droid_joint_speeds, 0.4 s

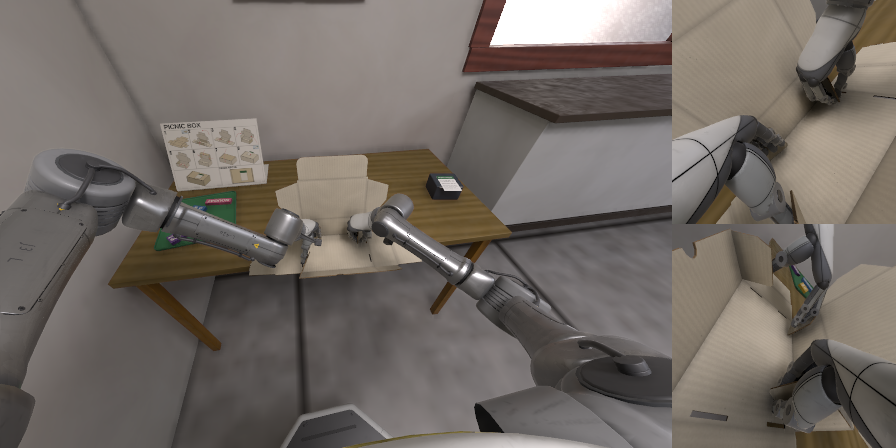R joints 29 36 -33 101 48 -63 -26, 668 -203 819, 23 -13 -96, 47 88 0, 0, tips 17 40 133, 23 55 133, 6 54 134, -11 55 130. L joints 88 32 -117 101 28 -41 103, 637 -24 846, 0 0 -100, -90 43 0, 104, tips 9 10 133, 25 -112 135, 7 -112 136, -11 -113 131. Torso joints 743. Base. Head -11 44. Camera 132 -14 1445, 70 -13 -70, -19 -98 0

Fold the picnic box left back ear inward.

[0.00, 0.00, 0.00, 0.01, 0.00, -0.01, 0.00, 1.00, 0.000, 0.000, 0.000, 0.000, 0.000, 0.000, 0.000, 0.000, 0.000, 0.000, 0.000, 0.000, 0.03, -0.17, 0.08, 0.13, 0.15, -0.51, 0.38, 0.00, 0.000, 0.000, 0.000, 0.000, 0.000, 0.000, 0.001, -0.002, -0.001, 0.000, 0.000, 0.000, -0.003, 0.000, 0.000, 0.000, 0.00, 0.00]
